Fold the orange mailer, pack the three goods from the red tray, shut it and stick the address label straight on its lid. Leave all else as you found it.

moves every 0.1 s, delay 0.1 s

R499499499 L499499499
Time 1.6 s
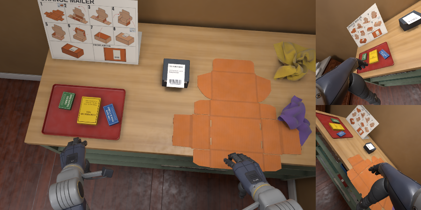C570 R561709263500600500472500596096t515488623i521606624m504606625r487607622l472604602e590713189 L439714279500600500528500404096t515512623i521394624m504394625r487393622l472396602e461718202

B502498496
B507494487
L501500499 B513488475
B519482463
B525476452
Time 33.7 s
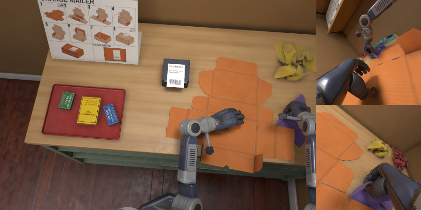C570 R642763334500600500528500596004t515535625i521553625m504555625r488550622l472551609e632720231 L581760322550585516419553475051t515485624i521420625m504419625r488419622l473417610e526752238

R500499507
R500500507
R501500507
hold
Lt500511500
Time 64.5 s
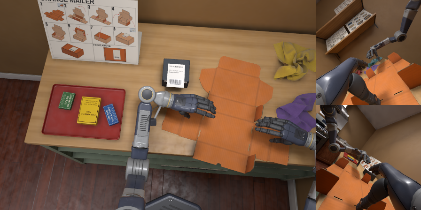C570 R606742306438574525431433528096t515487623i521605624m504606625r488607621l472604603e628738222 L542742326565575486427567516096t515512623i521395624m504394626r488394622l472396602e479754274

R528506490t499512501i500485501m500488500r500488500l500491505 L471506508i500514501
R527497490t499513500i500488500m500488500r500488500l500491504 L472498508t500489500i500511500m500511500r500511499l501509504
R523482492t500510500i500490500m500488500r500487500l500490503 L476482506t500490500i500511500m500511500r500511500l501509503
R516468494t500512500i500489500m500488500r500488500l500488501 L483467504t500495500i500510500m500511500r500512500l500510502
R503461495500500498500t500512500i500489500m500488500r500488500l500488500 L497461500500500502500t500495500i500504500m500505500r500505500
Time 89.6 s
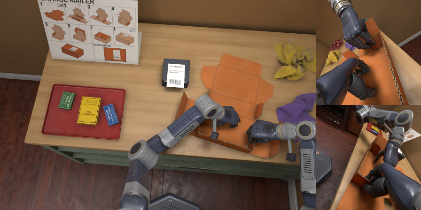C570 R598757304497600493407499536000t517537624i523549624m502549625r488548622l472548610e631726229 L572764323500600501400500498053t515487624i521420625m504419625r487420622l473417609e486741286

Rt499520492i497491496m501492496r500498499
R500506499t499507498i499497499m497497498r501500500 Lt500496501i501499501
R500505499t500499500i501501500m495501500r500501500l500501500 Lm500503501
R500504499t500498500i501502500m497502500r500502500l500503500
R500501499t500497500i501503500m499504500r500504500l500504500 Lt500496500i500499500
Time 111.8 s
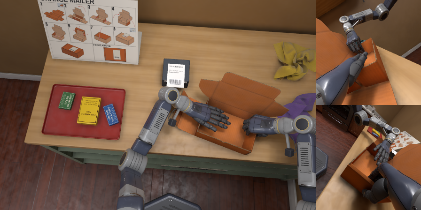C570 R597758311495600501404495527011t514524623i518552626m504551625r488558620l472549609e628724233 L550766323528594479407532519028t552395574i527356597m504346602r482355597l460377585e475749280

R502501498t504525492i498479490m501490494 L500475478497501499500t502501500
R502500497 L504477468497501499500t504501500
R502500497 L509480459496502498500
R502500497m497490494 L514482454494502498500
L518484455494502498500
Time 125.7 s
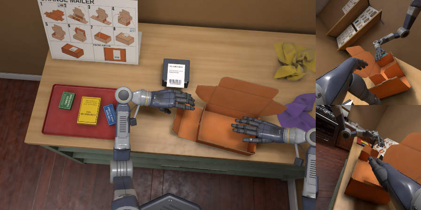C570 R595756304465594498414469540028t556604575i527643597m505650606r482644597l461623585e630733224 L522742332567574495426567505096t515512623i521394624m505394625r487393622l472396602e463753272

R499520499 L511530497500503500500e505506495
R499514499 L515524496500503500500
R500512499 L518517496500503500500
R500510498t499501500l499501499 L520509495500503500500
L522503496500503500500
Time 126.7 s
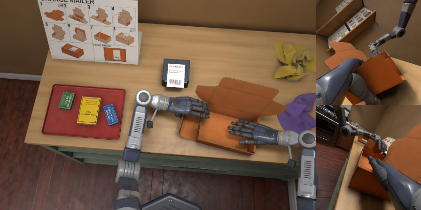C570 R594765304464593498414468540028t557604574i527643597m505650606r482644597l460621587e628737223 L539752328567573488428568513096t515514622i521394624m505394625r487393622l472396602e470755271

Rt497501501l500502497 L512478496499500497500
Rl500502496 L516480495499500497500t500497501
Rt497501501l500502496 L518483495499500497500
Rl500502495 L520487495500500497500t501497501
Rl499503495 L520490495500500497500t501497501
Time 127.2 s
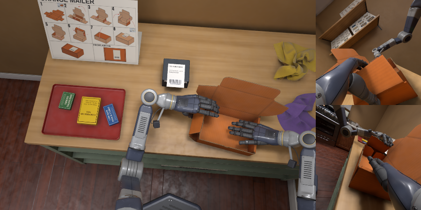C570 R595764304464593499414467540028t558603574i527643597m505650606r482644597l461622587e628737223 L548741326571569487432573512096t515514622i521394624m505394625r487393622l472396602e473755273

Rl499503495 L513494496t500496501
Rt496501501l499503495 Lt500495501
Rt495501501l499502496
Rl500500498
Rt496501500l500499500 Lt500495501
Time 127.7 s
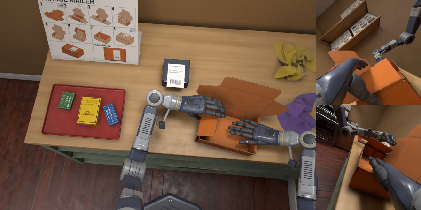C570 R595764304464593499414467540027t555604575i527643597m505650606r482644597l459626579e628737223 L552739325573567487434574512096t515513622i521394624m505394625r487393622l472396602e475755273

Rl500499502
Rt498501500l500499502 Lt500496501
Rt499500500l501499503 Lt500496501
Rt499500500l501499502 Lt500498500
Rl501499502
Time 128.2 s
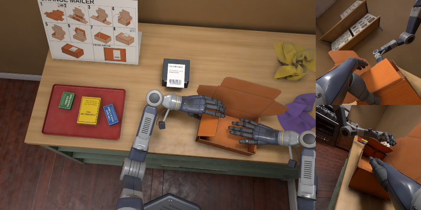C570 R595765304464593499414467540027t553605574i527643597m505650606r482644597l460624582e628737223 L552739325573567487434574512096t515510623i521394624m505394625r487393622l472396602e475755273

Rt498501500l500499502
Rt499501500l500499502
Rl500499502
Rt500500501l500499502
Rt500499501 L500500500500500499500t500491503i500509501m499505500r500505500l500503502
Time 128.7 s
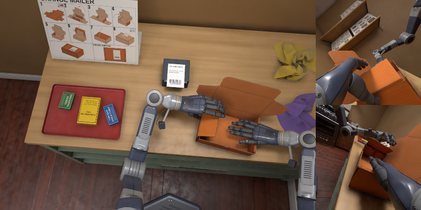C570 R595765304464593499414467540027t554605574i527643597m505650606r482644597l460623585e628737223 L552739325573567487434574512096t515510623i521394624m505394625r487393622l472396602e475755273

L497501501499500495500t500493502i500516501m499512500r500512500l500509505
Rt499499501 L494502502498500491500t500494502i500514501m500512500r500511500
Rt494502501 L493503502498500490500t500498500i500512500m500512500r500511500l500509504
Rt497501501l500500499 L495503501498500491500t500499500i500512500m500512500r500512500l501509503e498504494
Rt497501501m500499500 L497502500i500511500m500512500r500512500l501510502
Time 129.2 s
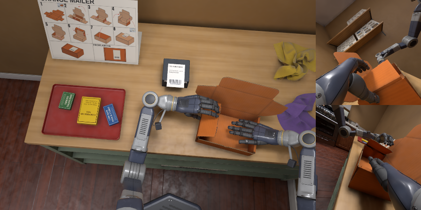C570 R594765304464593498414468540028t555604574i527643597m505650606r482644597l460622586e628737223 L549739325581557485444582510079t515506624i521414626m504410625r487408622l472407608e475757270

Rt498500501m500503496 L498502500i500512500m500512500r500512500l500513501
Rt498500501 L499503500i500512500m500512500r500512500l500512500
Rt499500500l500499501 L500503501i500511500m500512500r500512500l500511500
Rt499500500 L500503500i500506500m500510500r500511500l500510500
L500502500m500505500r500506500l500504500
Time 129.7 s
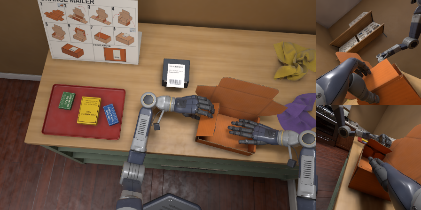C570 R594765304464593498414468540028t555604575i527643597m505650607r482644597l460622586e628737223 L548741326582555485446583510060t515506624i521432626m504429625r487428622l473426609e474757270

Rt498501500l500500501 L499503500t500492501i500504499m500500499r500506500l500507500
Rt498501500 L499503500t500490502
Rt499501500l500501500 L499503499t500491501i500504499m500500499r500504500l500505500
Rt501500500l500501498 L500502500m500501500
Rl500500499 L502502500501500504500
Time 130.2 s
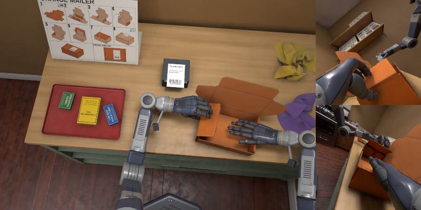C570 R594765304464593498414468540027t555604574i527643597m505650606r482644597l460623586e628737223 L547742326582555485446583510049t514498625i521437625m504431624r487437622l472435609e474758269

Rt500500501l500501499 L503502499501500507500t501497500i500501500r500501500l500501500
Rt498500501l499502497 L503502499501501509500t501497500i500502500m500501500r500501500
L502503499502501509500r500502500l500501500
Rl499502497 L502503500502501509500t500497500i500503500m500502500r500502500l500502500
Rt498501500 L502503499502501509500t500496500m500503500r500503500l500503500
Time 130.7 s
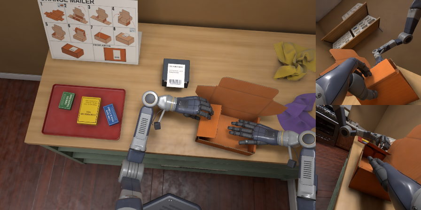C570 R594765304464593499414468540028t557603574i527643597m505650606r482644597l460622587e628737223 L548744325573566486435575512045t515495625i521438625m504433624r487439622l472436609e473756271

Rt498501500 L502502499502500508500t500496500i500504499m500503500r500503500l500503500
Rl500502496 L502502499502500508500t500496500i500504499m500503500r500503500l500503500
Rt497501500l500502496 L503503499502501509500t501495499i500506499m500504500r500504500l500504500
Rt496501500l500502496 L503503500501501509500t501493499i500507499m500506500r500505500l500506500
Rt497501500l500502496 L502502500501500508500t501492499i500508499m500506500r500506500l500506500
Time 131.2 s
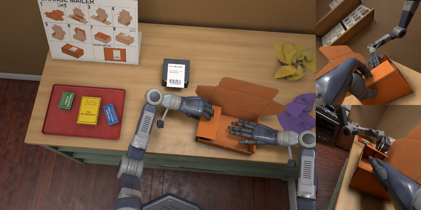C570 R594765304464593499414468540027t556604574i527643597m505650606r482644597l460623586e628737223 L549746325561578488423562516035t515491625i521442625m504438625r487444622l472442610e472753275

Rl500502495 L502502499502500508500t500492500i500508500m500506500r500506500l501506500
Rt499500500l499502494 L502502499502501508500t500491500i500507500m500505500r500503499l501505500
Rt499500501l499503494 L502501499501501507500t500490500i500507499m500505500r501504498l501504500
Rl499502495 L502501499501500504500t501490499i500508498m500506500
Rt499500501l499501496 Lt500489499i499509497m500506499r500501500
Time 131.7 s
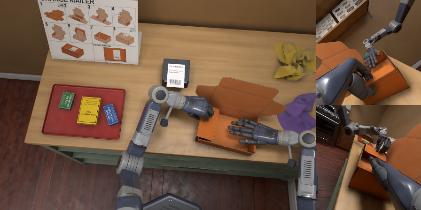C570 R594765304464593498414468540027t554605574i527643597m505650606r482644597l460625581e628737223 L549747325549586489416550518023t515486625i521449626m504446625r488450621l473450610e472750278

Rt499500501
Rl500500499 Lt501491499i499505498
Rl501500501 Lt501493500
Rt499500501l501500502 Lt501494500i500503499m500502500
Rl501499503 Lt501495500
Rl500499503 Lt501496499i500503499
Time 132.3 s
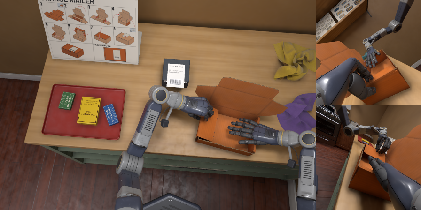C570 R594765304464593499414468540028t557604574i527643597m505650606r482644597l460626579e628737223 L549747325549587490415550518019t515485625i521452625m504450625r487450622l473451610e472750278

Rt499500501l500499503 L502501501
Rt498500500l500499502 Li500502499
Lt500496500
Rt497501500l500499501 L500501500
Rt497501500l500499502 Lt500496500
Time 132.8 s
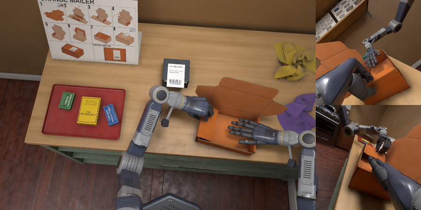C570 R595765304464593498414468540028t555604574i527643597m505650606r482644597l460624583e628737223 L549747325549587490415550518019t515486624i521454624m504451625r487450622l473451610e472750278

Rl500499502 Lm501500500
Rl500498502 L501501500
Rl500498502 L505500499500500501500
L509498498m500499500
L511497497500500501500
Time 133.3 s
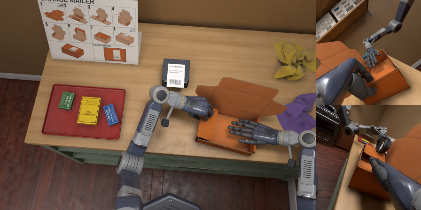C570 R594765304464593498414468540027t553605574i527643597m505650606r482644597l460622586e628737223 L550747325549587490415550518019t515487625i521454624m505451625r487450622l473451610e473750278

Rl500500501 L511497497500500502500
L510499497502501507500
Rt501500500l500501500 L510502497503502514500i500497501
L510503497504502517500t501490500
L510504496504502517500e505481516
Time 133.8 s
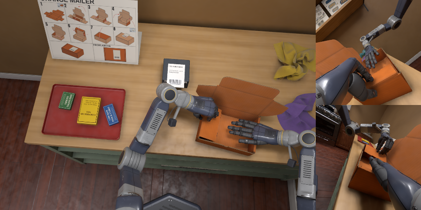C570 R594765304464593498414468540027t553605574i527643597m505650606r482644597l460622587e628737223 L553746324537592492410538520024t514493624i520458623m504450625r487450622l473451610e475746282

Rt501499501 L509504496504502517500
Rt501499501 L508505496504502517500
Rt501499501l500502498 L507507496503503513500
L505510496502504508500
Rl500502497 L503514497501503505500
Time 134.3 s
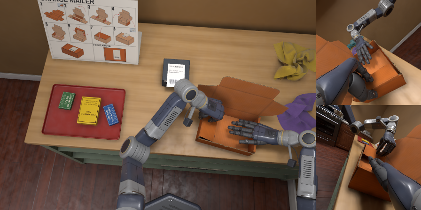C570 R594765304464593498414468540028t556604574i527643597m505650606r482644597l460622587e628737223 L555749324507600498404508525026t514495624i520458622m504450625r487450622l473451610e478736290

L501518497500503502500
Rl500501497 L499520498500504500500
Rl500500498 L497520499500504499500
Rt499500500l500500499 L496515499499504499500
Rl499502497 L495510499499505498500
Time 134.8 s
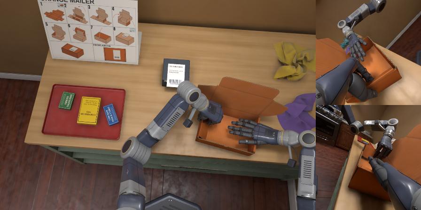C570 R595765304464593498414468541028t556604574i527643597m505650606r482644597l460623583e628737223 L554756323503600500405503532024t515493624i520456623m504450625r487450622l473451610e479738289

Rl500500501
Rt499500500l500499502
hold
Rt501500501m500499500l500499502
Rm500503496l500501500 Lt500490500m500501500
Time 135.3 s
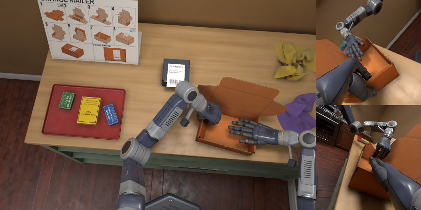C570 R595765304464593498414468541027t553605574i527643597m505650606r482644597l460623584e628737223 L553757323505600499407505536022t515490625i521455624m504450625r487450622l473451610e478738288

R500509498t500500501l500499501 L497505500t501479497i500502499m500503498r500501500
R500508499t500499501l500499501 L496505500t502467493i499506497m500506497r501502499
Rt500499500l500500499 L497505500t502467492i499509496r501503499
Rl500500499 L498504499t503467492i499510495m500507498
Rt499500500 L498503499i499511495
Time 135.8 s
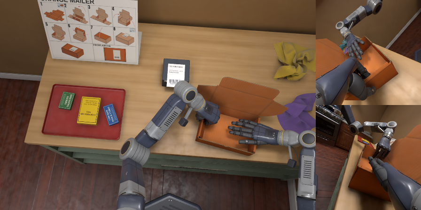C570 R595765304464593498414468540028t555604574i527643597m505650607r482644597l460623585e628737223 L552758324505600499407505536014t515483624i520454624m504454624r488452621l473451610e478739288

Rt501500500 L498503499t503469492i498512494m501507497
R500507497t501500500l500501499 L498503499
R500505497t500500501 L498503499t503469491i498514493m502508495r500501499
R498496494t498500500l500501499 L497503499i497516492m502509495
R496485490t497501500l500501500 L497503499
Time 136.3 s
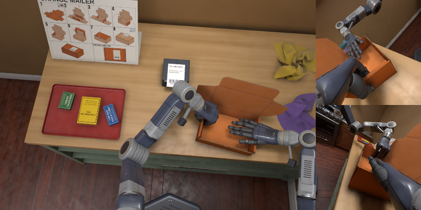C570 R595764304464593498414468540027t555604574i527643597m505650606r482644597l460623584e628737223 L551758324505600499407505536009t515478624i522453625m504454625r488454620l473451610e477739288

R488478484500500502500t499500500l500499502 L497502499i497517492m499511494
R479477480499499503500t501500501l500499502e503505488 L496502499
R469480477498499504500t502499501e500508487 L495502499499500500500
R461484474498499505500e496513487 L495502499
R457487476497499505500t501500500 Lt503473492m500511493
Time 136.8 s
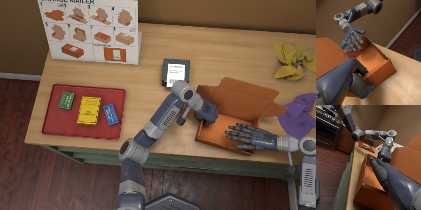C570 R586755295461592496415465540027t554604575i527643597m505650606r482644597l460623585e629740217 L550758324504600499407505536007t515476623i521453624m505454625r488454620l473451610e476739288

R456488481497500505500
R453493493497501505500 L498505500t503474492m501512492
R450498505497502506500 L498508500
R449500511497502506500e485505516 L498511500
R449501513498502506500e485503517 L498513500
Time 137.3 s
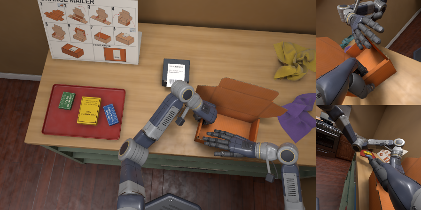C570 R560749289452587492419460543028t556604575i527643597m505650606r482644597l460623585e623747217 L549758324505600499407505536006t515475623i521454624m504455624r488454620l473451610e476739287

R451502514498502505500e483503517 L498513500
R453504515498503504500e482502517 L499512500t503473491m501506497
R461510516499505502500e484502514
R471516516500505500500e487502511
R485521513499504497500
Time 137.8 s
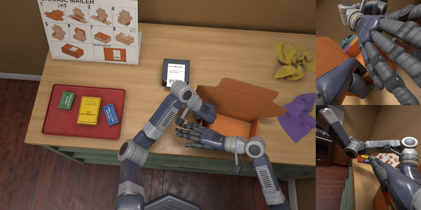C570 R533751296445583491425456549028t556604575i527643597m505650606r482644597l460623585e614748226 L549759324505600499407505536003t515474623i521456624m503456623r488454620l473451610e476739287

R497522508498503495500 L499512500
R502519504
R503516501500501499500
R502513500500501499500
R503517500 L500513500
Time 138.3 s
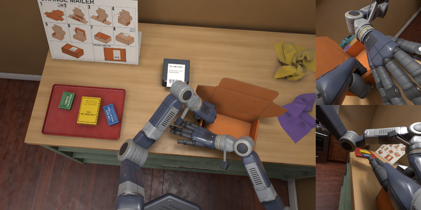C570 R530761300449586492425460553028t556604575i527643597m505650606r482644597l460623585e611749227 L549759324505600499407505536003t515474623i521455624m503456623r488454620l473451610e476740287

R503521500
R503524499
R501523499496501505500l500499501 L500511500
R500524500496502509500 L500511500
R500523499494502509500
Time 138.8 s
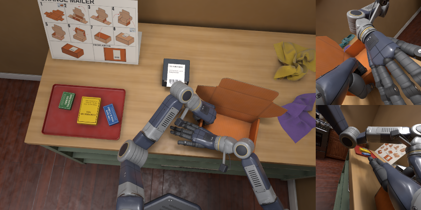C570 R531763301451587498424458551028t556604575i527643597m505650606r482644597l460623586e611750226 L549760324505600499407505536003t514473623i521455624m503455624r488454620l473451610e476740287

Rl500501499
hold
Rl500501498
Lt503479494i498512494m502505497
R500523498492500509500l500501498 L499509500t501492498i499505498m501502499
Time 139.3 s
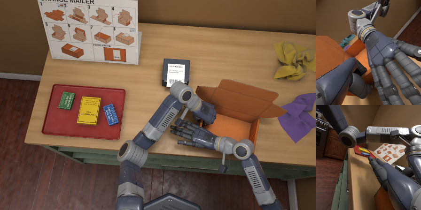C570 R531763301452588500425458551028t556604575i527643597m505650606r482644597l460623585e611751225 L549760324505600499407505536003t514473623i521455624m503455624r488454620l473451610e476740287

R501525497492500508500l500500499 L498507501t500501500i500499500m500499500r500499500l500499500
R501526497491500508500l500499500 L497505501t500502500i500499501m499499500r500498500l500498500
R501526497490500508500 L496503502t500503500i500497501m499497500r500496500l500496500
Rl501499501 L496500502t500504500i501494502m499496500r500495500l500495500
L496498502t500509501i501481500m499481500r499486501l500483500
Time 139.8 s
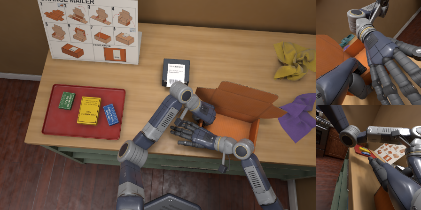C570 R531764301453588501423459550028t555604575i527643597m505650606r482644597l460622584e611750226 L548761324505600499407505536009t514475622i521451625m503452625r488452620l473449610e476740287

Lt501508501i501478499m500479500r499481502l500483500
Rl500500501 Lt501503501i499483498m500486500l500486500
R499521497 Lt501497501i499493499m502493500r500491501l500492499
R498515497l500500501e495507495 L501501502t500494501i499500500r500496500
R497509497491501509500l500499502e496506496 Lt500494500
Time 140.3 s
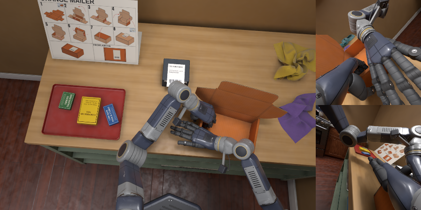C570 R531764301453588500423459550028t555604575i527643597m505650606r482644597l461622585e611750226 L547760324505600498407505536038t515482624i521428625m502431625r487431622l473429610e475740287

R497504498492501509500l499500501
R497498498l499501499
R497492497l499501499
R498486496
R498483495l500501498
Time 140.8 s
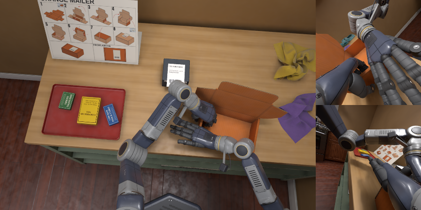C570 R530761301448585496427458553028t555604575i527643597m505650606r482644597l460622587e611751226 L547760325505600498407505536032t515477624i521430625m504429625r487429621l473427609e475740287

R499489496l500502498
R500496498
hold
hold
hold
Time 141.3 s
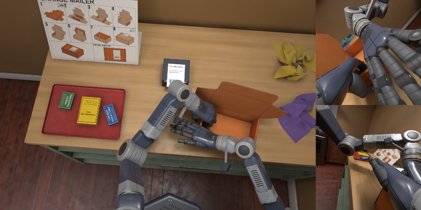C570 R529756300446584494428457554028t555604575i527643597m505650606r482644597l460623585e612750226 L547760325505600498407505536032t515477624i521430625m504429625r487429621l473427609e475740287

hold
hold
R501500498 L499500498
hold
R500500499
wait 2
R507489495 L500483499t500509500i500491500m500491500r500491500l500491500
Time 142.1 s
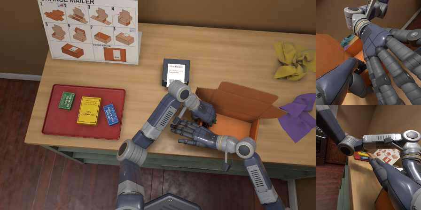C570 R530757300446584494428457554028t555604575i527643597m505650606r482644597l460623585e612750226 L547760325505600498407505536032t515477624i521430625m504429625r487429621l473427609e475740287

R516479490501501499500 L500467499t500517500i500483500m500484500r500487501l500483500
R529481488503499496500e518492491 L500462498t500524500i500477500m500482501r500480500l500481498e501480512
R541487487505496494500e520491489 L499464498500499500500t500524500i500477500m500478501r500478500l500483495
R546491487506495493500e520493487 L493472499500494500500t500517500m500480500r500479499l500488495
R545492487506497492500e518494486 L486480499500489501500t500510499m500487499l500491496
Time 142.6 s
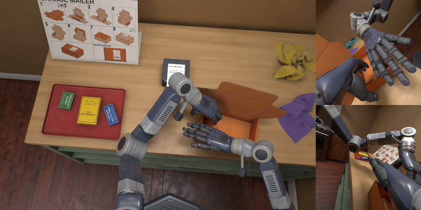C570 R545749295451587498423459549028t555604575i527643597m505650606r482644597l460623585e618747222 L546743325505600498406505534088t515505624i521400626m504403626r487403622l472403606e475733291

R540489489504502493500e516494485 L480486500500485501500i500496499
R535487490502508494500e514495483 L477490499500483501500
R531486491500513495500e513497482 L476492499500482501500
R528485493500516496500e512497483 L477492499500481501500
R527484493500517497500 L477492499500481501500
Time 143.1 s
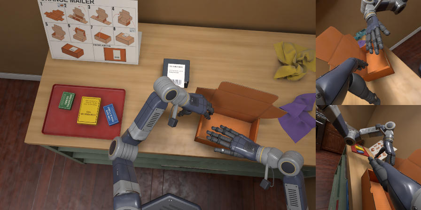C570 R566742290462592508426465558028t555604575i527643597m505650606r482644597l460623585e627745212 L535737325503600500400503503096t515511623i521395624m504395625r487395621l473398603e467735289

R527484493499517497500 L477492499499482502500
R526484493499517496500 L477492500499482502500
R526484493500517496500 L477492500500482501500
R526484493500517496500 L476492499500483501500e482499494
R526484493499517496500 L474493500500485501500e476495495
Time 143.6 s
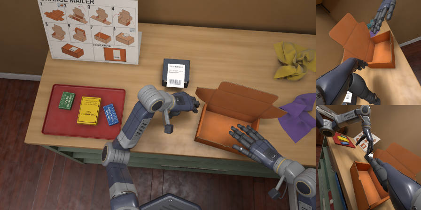C570 R581734287473594519448469579028t555604575i527643597m505650606r482644597l460623585e632743203 L522732325501600500405501468096t515511623i521395624m504395625r487394621l473398603e459738285

R526484493499517497500 L467497502500492501500e470494492
R526484493500517497500 L459502504500499501500e468495488
R526485493500517496500 L452505505500505501500e467494484
R525485494499517496500 L449507506500508500500e468494483
R525484494499517496500 L448507507500509500500e470492483
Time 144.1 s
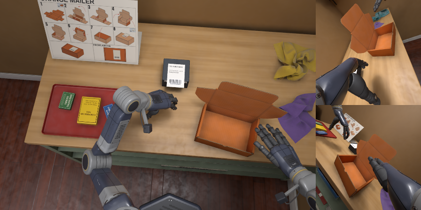C570 R597725284486596525475472593028t555604575i527643597m505650606r482644597l460623585e638737198 L500733327500600500407500463096t515511623i521395624m504395625r487394621l473398603e443736279

R526484494500517496500 L448507507500510500500e471488484
R526484493500517496500 L448507506500510500500e472484485
R525485493499516497500 L448507506500509500500e473481486
R515491496500510498500 L448507507500509500500e478480489
R504497498 L448507507500509501500e482478492
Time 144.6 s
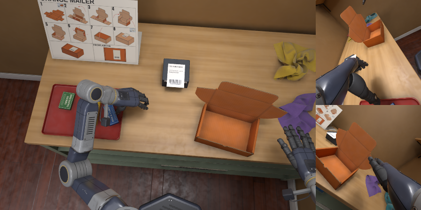C570 R611717281500597526503474596028t555604575i527643597m505650606r482644597l460623585e643728196 L471737332500600500402500480096t515511623i521395624m504395625r487394621l473398603e426729270

R500500499 L449508507500509501500e485477495
L449507506500509500500e490479499
L449507506500510500500e493475503
L449507506500510501500e496472506
L449507507501509501500
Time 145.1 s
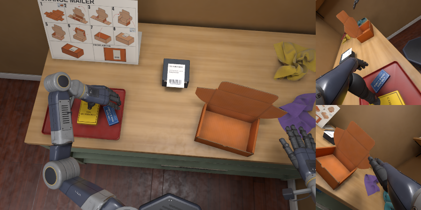C570 R611717281501596526504474596028t555604575i527643597m505650606r482644597l460623585e643728196 L441742336500600499400500498096t515511623i521395624m504395625r487394621l473398603e419716268

L453506507501508501500
L471504503500506501500
L491501500
hold
hold
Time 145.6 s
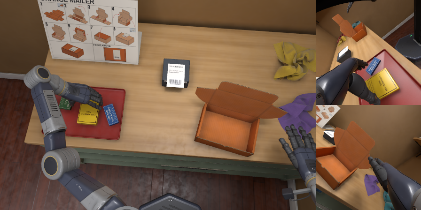C570 R611717281501597526504474596028t555604575i527643597m505650606r482644597l460623585e643728196 L425744338500600500400500509096t515511623i521395624m504395625r487394621l473398603e421706274

hold
L497514492t500499501i500502501m500502500r500501500l499499500
L495527485
L495530487
L497527494
